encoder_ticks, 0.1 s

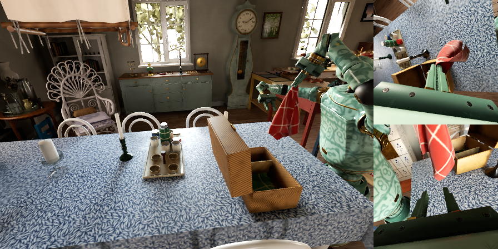R joints 95 57 -68 105 160 -79 -36, 494 -123 234, -16 87 -47, 98 18 0, 35. L joints 150 31 -77 95 159 -131 12, 474 111 455, 42 -13 -90, -86 26 -43, 1. Torso joints 179. Base. Camera 857 1073 683, 16 -88 -44, -99 -17 -3
3125,2693,1279,3244,3865,1151,1635,35,3750,2396,1175,3123,3853,562,2189,1,179,0,0,2048

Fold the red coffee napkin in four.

3125,2693,1279,3244,3866,1151,1635,35,3726,2400,1202,3114,3853,556,2136,0,179,0,0,2048
